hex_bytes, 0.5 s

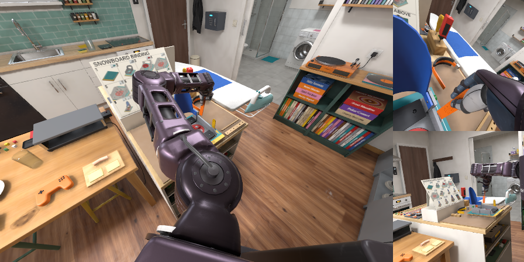R 32 433 637, -16 99 4, 35 2 94, 0, tips 12 33 105, 19 45 105, 5 44 107, -8 36 47, -18 35 43. Base. Head -78 46. Camera 607, 0 72 69, 100 0 0

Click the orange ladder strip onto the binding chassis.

802814783800800800FEA8008008008008008008008008008017F180E7FD80080E800800800800800
